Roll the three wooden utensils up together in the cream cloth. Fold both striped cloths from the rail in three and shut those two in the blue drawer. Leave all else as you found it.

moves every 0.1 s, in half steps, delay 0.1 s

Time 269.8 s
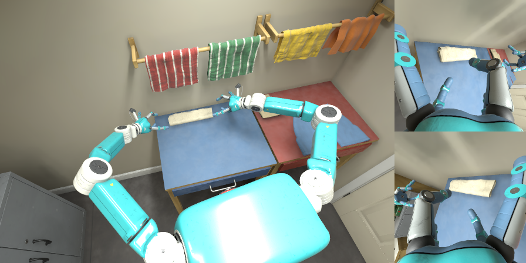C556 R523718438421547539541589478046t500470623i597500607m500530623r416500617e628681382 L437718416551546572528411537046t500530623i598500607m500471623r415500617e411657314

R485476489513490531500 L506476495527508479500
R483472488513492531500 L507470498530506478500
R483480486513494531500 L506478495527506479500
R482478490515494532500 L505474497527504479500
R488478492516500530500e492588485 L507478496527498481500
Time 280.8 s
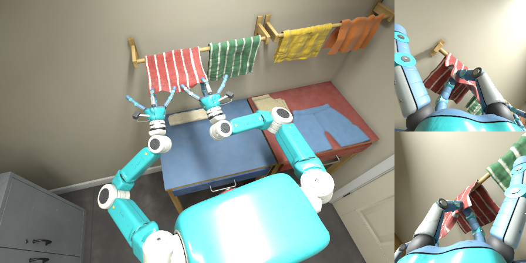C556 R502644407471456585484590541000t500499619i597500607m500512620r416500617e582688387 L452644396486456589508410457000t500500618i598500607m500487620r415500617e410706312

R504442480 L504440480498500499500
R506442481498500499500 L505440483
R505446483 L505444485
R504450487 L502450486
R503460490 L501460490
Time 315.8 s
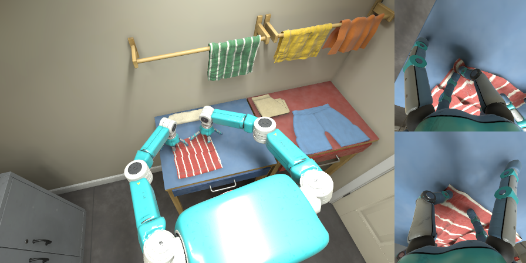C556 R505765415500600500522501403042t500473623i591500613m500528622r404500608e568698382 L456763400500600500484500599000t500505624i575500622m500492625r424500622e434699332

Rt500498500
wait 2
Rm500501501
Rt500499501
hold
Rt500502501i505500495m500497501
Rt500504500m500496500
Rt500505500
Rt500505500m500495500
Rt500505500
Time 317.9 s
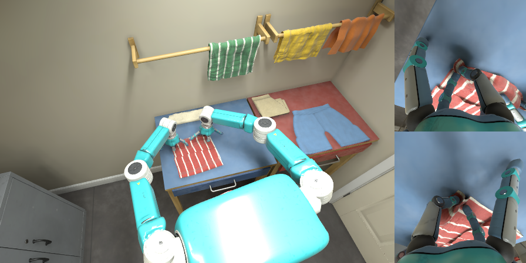C556 R505765415500600500523501403012t500489623i592500612m500515623r404500608e568698382 L456763400500600500484500599000t500505624i575500622m500492625r424500622e434699332

Rt500504501m500496501
Rt500504501m500496501
Rt500504500m500496500
Rt500505500m500495500
Rt500505497m500493496r500500501
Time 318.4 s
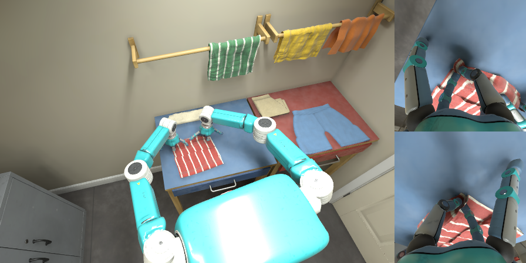C556 R505765415500600500523500403001t500495624i592500612m500510624r404500608e568698382 L456763400500600500484500599000t500505624i575500622m500492625r424500622e434699332

Rt500512493i501500499m500483490r503500503
Rt500518487i499500501m500474482r505500504
Rt500519488i496500503m500473482r507500506
Ri496500503r506500505
Ri496500503r504500503
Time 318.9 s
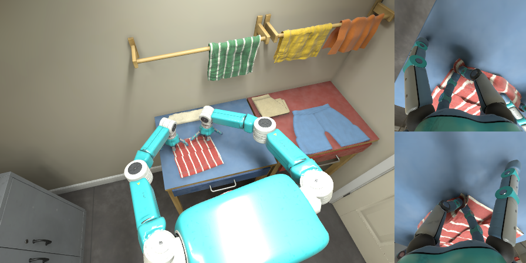C556 R505765415500600500522500403000t500496623i590500614m500510624r410500614e568698382 L456763400500600500484500599000t500505624i575500622m500492625r424500622e434699332

Ri495500503r504500503
hold
hold
Ri496500502
Ri495500503
R502502496i495500503 L501498498502500501500
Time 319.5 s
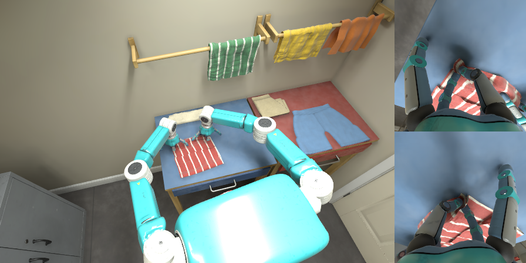C556 R505765415500600500522500403000t500497624i583500618m500510624r415500617e568698382 L456763400500600500484500599000t500505624i575500622m500492625r424500622e434699332

R502494495503500499500i496500502 L501492498
R503484493504502500500t500518487e514486508 L501482494504498502500
R505474494504504502500 L502474490505496502500
R504468491505504502500i498500500 L503470488506496501500
R503468488507504503500 L504470486506496501500
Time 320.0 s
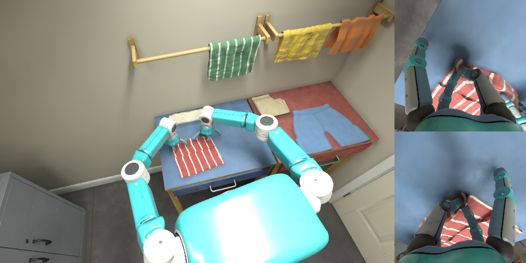C556 R505762414500600503521503402000t500497624i577500621m500510624r415500617e570696383 L456760399499600503482497598000t500505624i575500622m500492625r424500622e430698331

R507470485508502501500i498500501 L505470483510498502500
R508472482510500502500 L507470479512500503500
R508474477512500503500 L509472475512500503500
R511476476512500503500 L510474474512500503500
R511480476512500503500 L510476472512500503500
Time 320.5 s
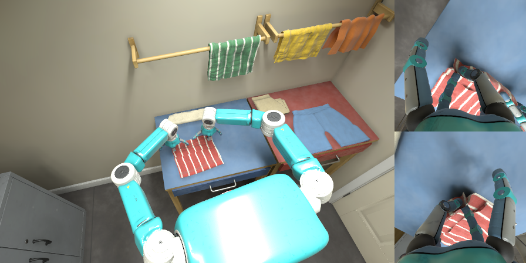C556 R507755411497599511519512403000t500496624i575500622m500509624r415500617e577692386 L458753395497599512481488597000t500505624i575500622m500492624r424500622e422695327

R511484476513500501500 L509480471512500503500
R510488474513500501500 L509484469512500503500
R512488473512500503500 L510486467512500503500
R513490471514500504500 L510488467514500504500
R513492471514500504500 L509490465514500502500
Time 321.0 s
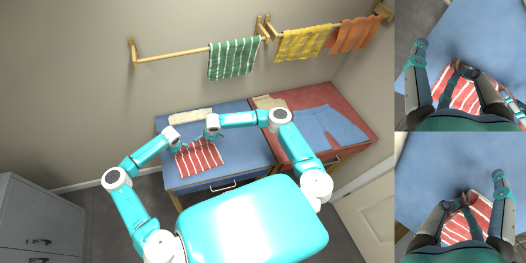C556 R509751405494597523519524405000t500496624i575500622m500509624r415500617e584689387 L460748388494597523482476595000t500505624i575500622m500492624r424500622e415693322

R511494470514500502500 L509492465514500502500
R513496471514500502500 L511496465514500504500
R513500471514500504500 L512502468514500504500
R511506470514500504500e506498501 L512506468514500504500
R511510470514500502500 L510510467514500504500m500528480
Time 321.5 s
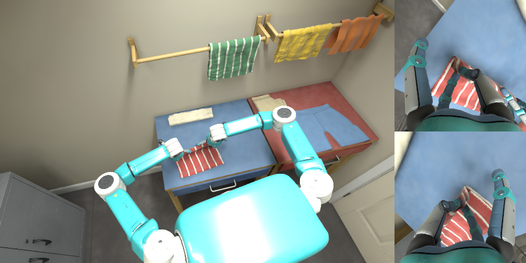C556 R512750397491593536518537409000t500496624i575500622m500509624r415500617e588688388 L463747379491593536482463591000t500505625i575500622m500492624r424500622e410694317

R510510472514500502500 L510514467514500504500
R512514473514500504500 L511516470514500504500
R511516474514500504500 L510518474514500504500
R508518477514500504500 L509520475514500504500
R507520479514500502500 L508522477514500504500
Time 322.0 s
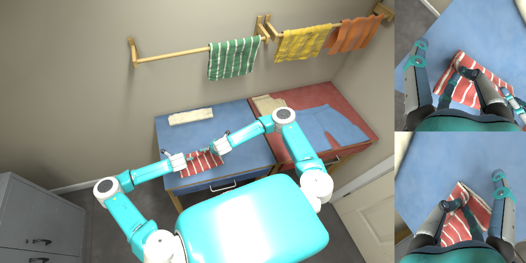C556 R515754391488587547516549414000t500496624i575500622m500509624r415500617e588690388 L465752372488587548484451586000t500505625i575500622m500492624r424500622e408698313

R506520481513500501500 L507524479514500504500
R507518485512500503500 L505522483512500503500
R505516489510502502500 L504518486510500502500
R504512491508500501500 L504512491506500501500
hold
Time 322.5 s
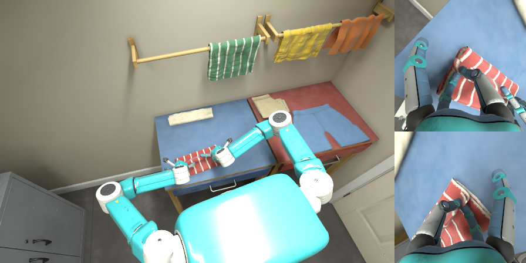C556 R516759387486581557515559420000t500496624i575500622m500509624r415500617e586695387 L467758367485581557485441579000t500505625i575500622m500492624r424500622e408705311

L501498498502500501500
hold
hold
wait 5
Rt500516489i502500499m500477484r499500500 Lt500483488i502500499m500525483r498500499
R501496498498500499500t500503495i510500494m500491493r496500497 L501496498498500499500t500496494i510500495m500510492r490500495
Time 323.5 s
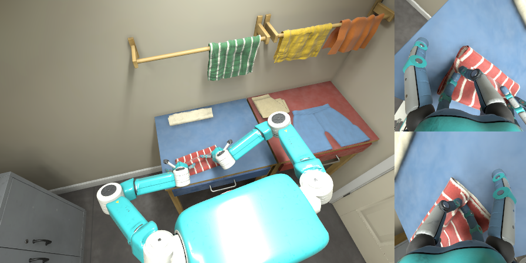C556 R516760386485580558515560421000t500496624i575500622m500509624r415500617e586696387 L467759367485580558485440579000t500505625i575500622m500492624r424500622e408706310

Rt500488499i514500492m500507499r494500495 Lt500511498i514500492m500493498r488500494
R501494498498500499500t500483500i518500488m500513500r493500495 L501494498498500499500t500515499i516500490m500485500r486500491
R502494496498500499500t500482501m500516502 L502494496t500516500i513500491m500482501r490500493
R502492496497500501500t500491500i508500494m500510501 L502494496497500501500t500509500m500489501
R502492496496500500500i504500497r497500497 L502494496496500500500t500503500i505500496
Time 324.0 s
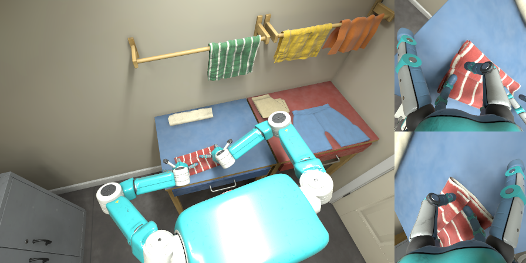C556 R517759386486581557515559420028t500479623i593500611m500520623r410500614e586695387 L467758367486581557485441580027t500521623i593500611m500480623r410500614e408705311

R501492498t500501500m500501500r497500497 L501492498496500498500r497500497
R498492499496500498500r497500497 L498492499496500498500r497500497
R498492499495500498500r493500494 L499492497494500499500r497500497
R500492500490500498500 L500492500490500498500r495500495
R502492501486500496500r494500495 L501492503486500496500
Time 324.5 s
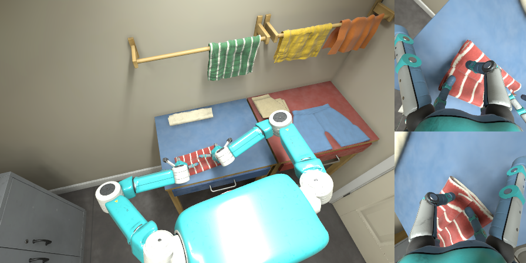C556 R516758386487584553516554418030t500478623i596500609m500522623r407500612e587694387 L467757366486584553485446582031t500522623i596500608m500478623r408500612e408704311

R501490503485500495500r498500498 L500490504485500495500
R498488504484500497500 L499490502485500495500r497500497
R498490504482500496500 L498490504484500497500r497500497
R498490504482500496500 L500490504482500496500
R498490504485502495500 L499490506485500495500
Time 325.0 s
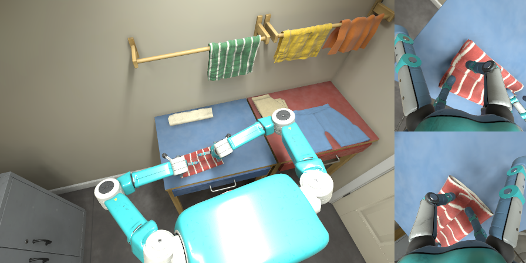C556 R516757387490591539518541410030t500479623i596500609m500522623r404500608e588692388 L467755367489591540483459589031t500522623i596500608m500478623r407500612e408700313

R498490504488500497500 L498490505486500496500
R498490504490500498500 L498492504490500498500
R500492504492500499500 L502492501492500499500
R500494500496500500500
L500496500
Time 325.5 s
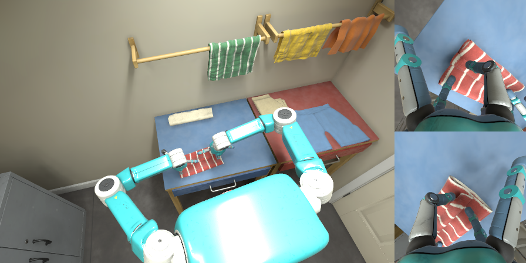C556 R516755388493595530518531407030t500479623i596500609m500522623r404500608e589690388 L467754368492595530482469593031t500522623i596500608m500478623r408500612e409698315

hold
hold
R499498502496500498500 L499498502495500498500
R496496505488500497500 L498498505488500497500
R491496509482500496500 L497496512482500496500
R492496514477500497500 L498496514478500495500
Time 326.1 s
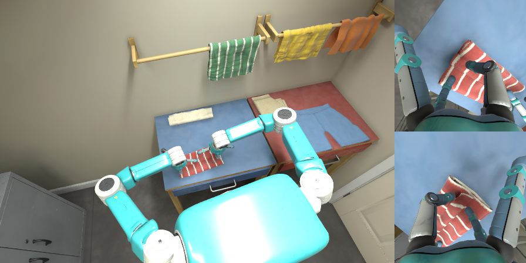C556 R516755388494596526519527405030t500479623i596500609m500522623r404500608e589690388 L467754369493596526481473595031t500522623i596500608m500478623r408500612e410697316

R492496514472500494500 L499498517473500492500
R490496513470500493500 L499498517471500491500
R490496513468500492500 L499496517468500492500
R492498512468500492500 L496496514468500492500
R492498508470500493500 L500498511470500493500
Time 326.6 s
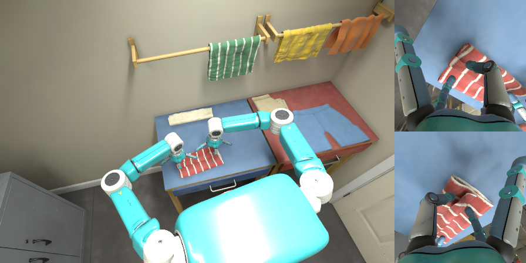C556 R513755391500600501519501402030t500479623i596500609m500522623r404500608e585692387 L466754373500600500480500598031t500522623i596500608m500478623r408500612e416696321

R495498506471500491500 L499500508470500493500
R496496505470500493500 L499498506469500491500
R498498504470500493500 L500500504471500491500
R500508500478500495500 L500508500480500496500
R501516498488500497500 L502516496488500497500
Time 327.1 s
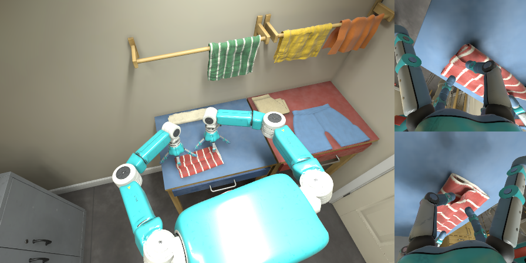C556 R512755393507596472518471406030t500479623i596500609m500522623r404500608e577695385 L466754375507596472482529594031t500522623i596500608m500478623r408500612e425697328

R502522496492500499500 L500522496492500499500
R502520496494500499500 L502520496492500499500
R502512495496500498500 L503512493
R503502488 L503504488
R506498481 L505498483
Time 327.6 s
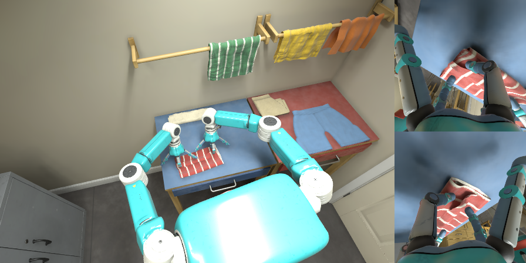C556 R512760392509593464518463409030t500479623i596500609m500522623r404500608e574699383 L466759374509593464482537591031t500522623i596500608m500478623r408500612e429701329

R510498478500500500500e516494507 L507496479
R511498476e519496506 L509496475
R508496473 L510496474
R510496472 L510496474
R512496473 L510498474e487496494
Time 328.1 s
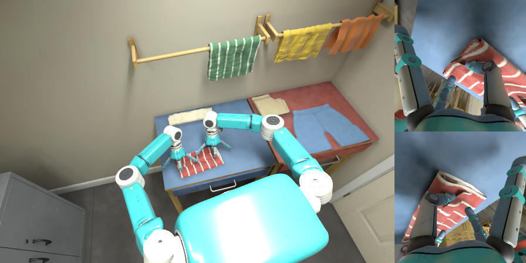C556 R514761386509593464518463409030t500479623i596500609m500522623r404500608e578699385 L468759369509593464482537591031t500522623i596500608m500478623r408500612e425702327

R509498475 L509498475e489496495
R508498477 L510496478
R508496477 L508496477
R509496475 L508496477
R509494475 L508494477
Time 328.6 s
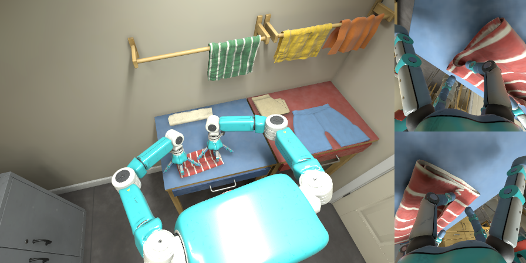C556 R517760380509593464518463409030t500479623i596500609m500522623r404500608e582699386 L470759363509593464482537591031t500522623i596500608m500478623r408500612e422701324

R509494475 L508492477
R509492475 L508492477
R509492475 L509492475
R509492475503500499500 L510490474502500501500
R510490474 L510490474504500502500
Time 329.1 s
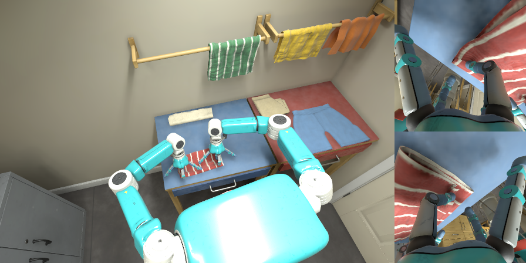C556 R519759374509593464518463409030t500479623i596500609m500522623r404500608e586700386 L472758357509593464482537591031t500522623i596500608m500478623r408500612e419702322

R509488475502500501500 L509488475
R507488479502500501500 L507488479502500501500
R507490484502500501500 L507490484
R504492486502500501500 L506492487
R501494492
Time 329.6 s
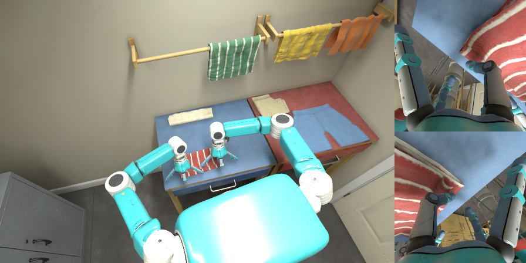C556 R521757368509594466518465408030t500479623i596500609m500522623r404500608e588699386 L474756351508594466482535592031t500522623i596500608m500478623r408500612e416701321

R502496496
hold
hold
R502482501t500495500m500504500 L498480499t500505500m500495500
R504464502t500493500m500507500 L496464500503500499500t500506500m500493500
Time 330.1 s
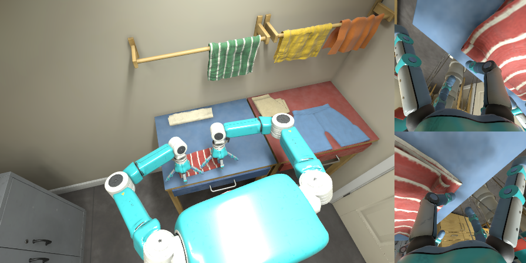C556 R521757368508594467518466408030t500479623i596500609m500522623r404500608e589699387 L475755350508594466482535592031t500522623i596500608m500478623r408500612e416701320

R505448504504500502500m500506500 L495450502506500501500
R505444509509498504500e512460508 L496446505509500504500
R505446513518498508500 L497446512518500508500
R503450519527498512500t500499500 L500452515528498510500
R501456522533496515500 L502458521533498510500
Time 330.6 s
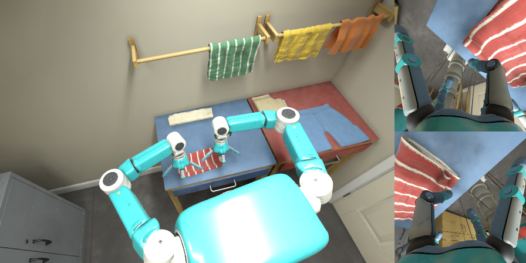C556 R522744371504597476520476405043t500472623i596500609m500528623r404500608e591690388 L473743353505597477481524595043t500528623i596500608m500471623r408500612e414694320

R499462526533496515500 L503464523534498513500
R497466531533498515500 L503468528534498513500
R498468534533498515500 L503470528532498512500
R498470534531496514500 L502472529532498512500
R497472536531496514500 L504472530534498513500
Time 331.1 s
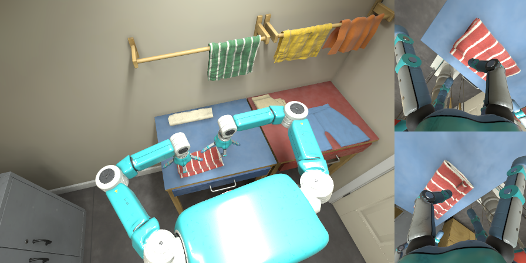C556 R521735380491599506524508403044t500471623i596500609m500528623r404500608e597682389 L474734361494600507478492597044t500528623i596500608m500471623r408500612e414687321

R497472536533498515500 L504472530535498511500
R497472536533498515500 L504472530535500511500
R498472534533498515500 L503472528534500513500
R499470532533498515500 L502472525534498513500
R500470530533496515500 L501472527532498512500
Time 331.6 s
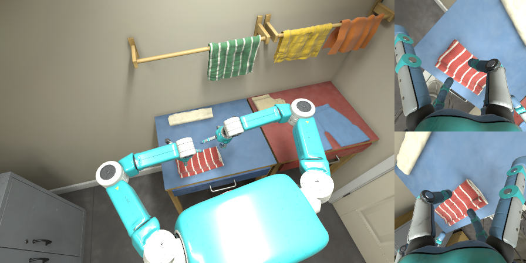C556 R520727391477591535523540411044t500471623i596500609m500528623r404500608e602678388 L474727370483591538479459589044t500528623i596500608m500471623r408500612e416681323

R499472532533496515500 L501472527532498512500
R501472533532496516500 L499472526534498513500
R501472533532498516500 L499472526534498513500
R501474533533498515500 L499472528534498513500
R501474533533498515500 L500474529535498511500
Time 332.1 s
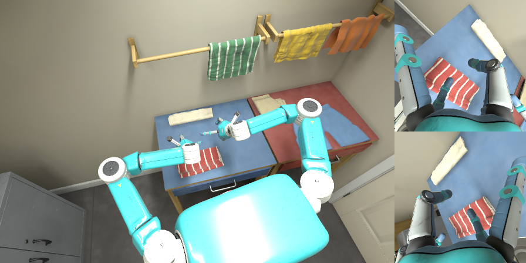C556 R519720400464572559518567428044t500471623i596500609m500528623r404500608e608676388 L474720378472573563484432572044t500528623i596500608m500471623r408500612e418678325

R501474533533496515500 L500474529534498513500
R501474533533496515500 L499474526534498513500
R500474535531498514500 L499474526534498513500
R498474534533498515500 L500474529532498512500
R500474535533498515500 L500474530533498510500
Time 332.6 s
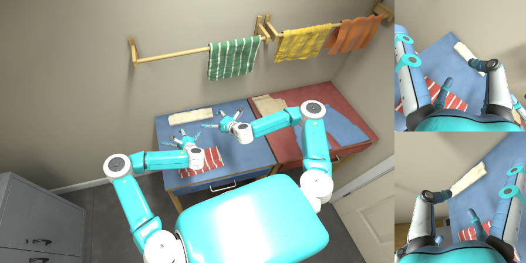C556 R518713410454547575509587452044t500471623i596500609m500528623r404500608e613679387 L473713386464547581492412547044t500528623i596500608m500471623r408500612e422677328

R502476536533498515500 L500474529535498511500
R500474535533498515500 L499474528534498513500
R498474534533496515500 L499474528534498513500
R499474537532496516500 L500476529534498513500
R500474535532496516500 L500476529534498513500
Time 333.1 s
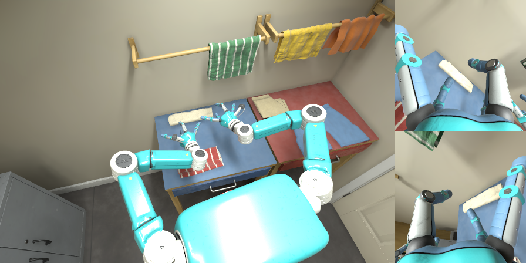C556 R518706420447516584497598480044t500471623i596500609m500528623r404500608e616685386 L473706395459516590501402518044t500528623i596500608m500471623r408500612e427677331

R500474535533498515500 L500474529534498513500
R498474534533498515500e501522498 L499474528534500513500
R498474534533496515500e496522498 L500476530532500512500
R499476537533496515500e499526497 L500476530532498512500
R499474537534498517500e492528499 L500476529535498511500
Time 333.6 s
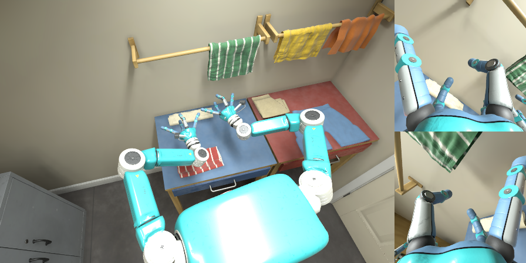C556 R517699430445483582483598509044t500471623i596500609m500528623r404500608e618691385 L473699403458483589513402487044t500528623i596500608m500471623r408500612e432678334

R500474535532498516500 L499474528535498511500
R499476532531498514500 L499478526530498511500
R500478529527498512500 L500480524526498510500
R499482522520498509500 L501484518520500509500
R499486513515498507500 L500486511515500507500
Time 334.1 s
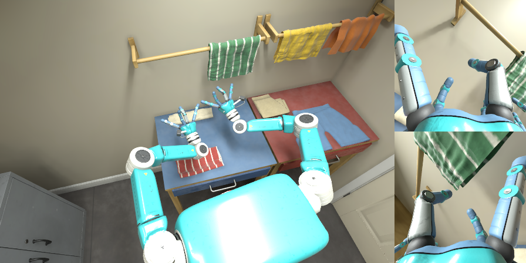C556 R517693439447455572471589534044t500471623i596500609m500528623r404500608e614698385 L473693411459455580522411461044t500528623i596500608m500471623r408500612e439681337

R499490506509500504500 L500490504
hold
L501498498502500501500
hold
L499498497500500500500
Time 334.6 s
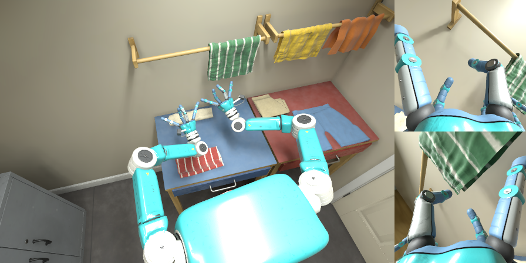C556 R517692440448450569468587539044t500471623i596500609m500528623r404500608e612699385 L473692412461450577525414456044t500528623i596500608m500471623r408500612e441682337

hold
L501496498
R502496496 L500496500
R502496496
hold
L501496498
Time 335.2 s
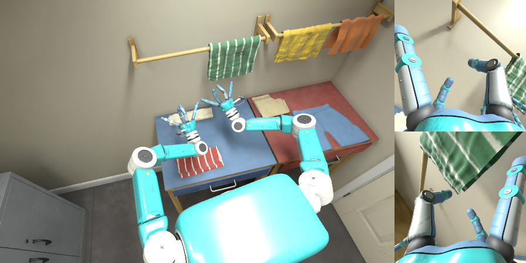C556 R517692440448450569468587539044t500471623i596500609m500528623r404500608e612699385 L472692412461450577525413456044t500528623i596500608m500471623r408500612e441682337

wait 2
B501500496
B504500483
B508500465
R504498500 L504498500 B512499449
B514497441
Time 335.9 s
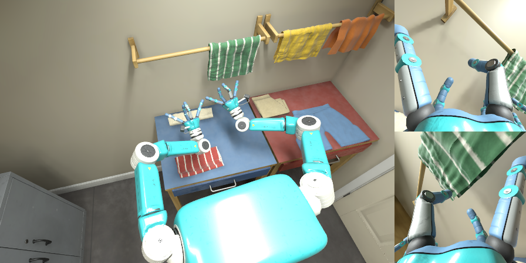C556 R527692442453450573471587541044t500471623i596500609m500528623r404500608e616699383 L480691418466450580522413455044t500528623i596500608m500471623r408500612e443682343

R502500501 L501500503 B515495438
B515493445
R500496498 B514490460
B511488476
R498496500 B506486491
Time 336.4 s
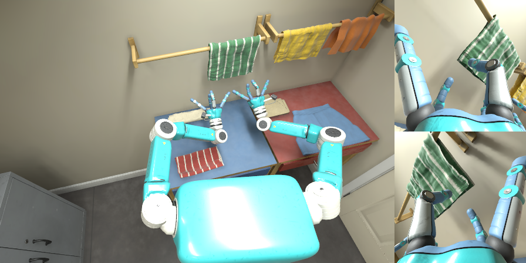C556 R562692447471450582482587546044t500471623i596500609m500528623r404500608e636699367 L511692434486450585510413451044t500528623i596500608m500471623r408500612e457682371

R494494495 L496494496e500492500
L497492492
hold
hold
hold
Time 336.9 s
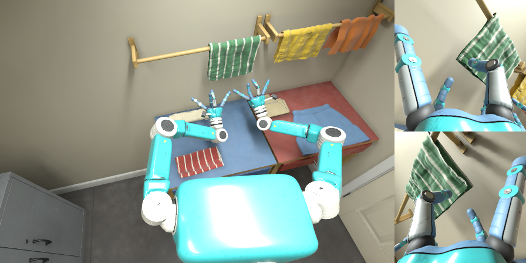C556 R561692448471450582482587546044t500471623i596500609m500528623r404500608e636699367 L511691434485450585510413451044t500528623i596500608m500471623r408500612e458681373

hold
hold
hold
hold
hold
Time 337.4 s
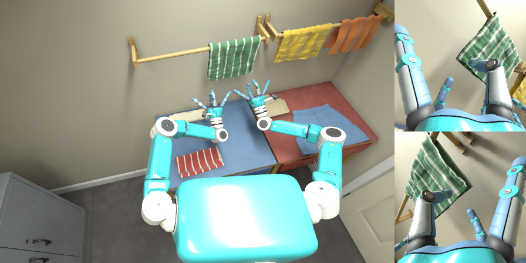C556 R562692448471450582482587546044t500471623i596500609m500528623r404500608e636699366 L511692435486450585510413451044t500528623i596500608m500471623r408500612e458681373

B500500501 E498493
E492472
E483443
R498498500 L498498500 E476421
E475418
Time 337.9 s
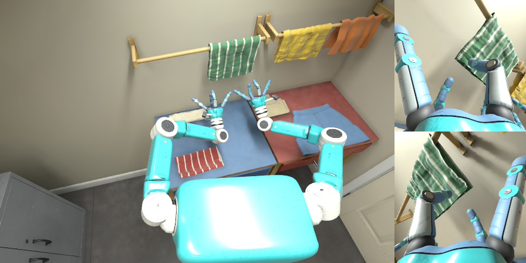C556 R562692447472450582482587547044t500471623i596500609m500528623r404500608e636699366 L511691434486450585510413451044t500528623i596500608m500471623r408500612e459681372

E481439
hold
hold
hold
hold
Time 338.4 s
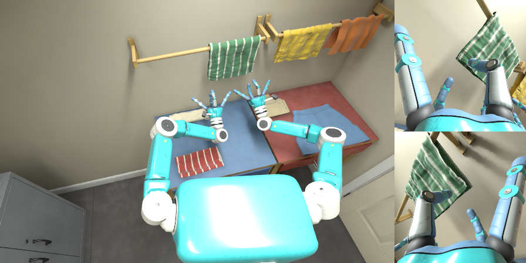C556 R562692447472450582482587546044t500471623i596500609m500528623r404500608e636699366 L511692435486450585510413451044t500528623i596500608m500471623r408500612e458681373

hold
hold
R502492502 L502492504
R502490508 L502488510
R500484512 L500484516
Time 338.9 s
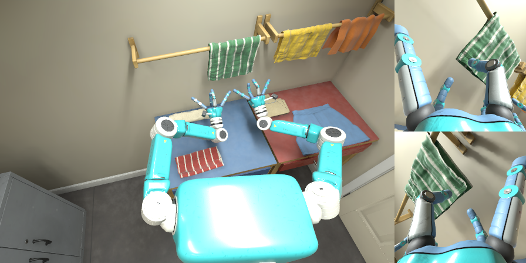C556 R562691448471450582482587547044t500471623i596500609m500528623r404500608e636699367 L511691435486450585510413451044t500528623i596500608m500471623r408500612e458681373

R498482516 L498482520
R500478520 L498480526
R502478522 L500478528
R500478522 L500478528
R500480518 L500480524
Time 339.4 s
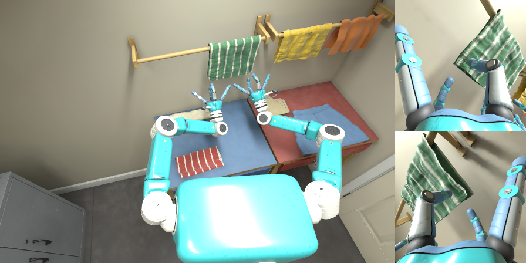C556 R562687454471450582482587546044t500471623i596500609m500528623r404500608e634697368 L511687442486450585510413451044t500528623i596500608m500471623r408500612e459680372

R500484514 L500484518500502500500
R500488510 L500486512
R500490504
hold
hold
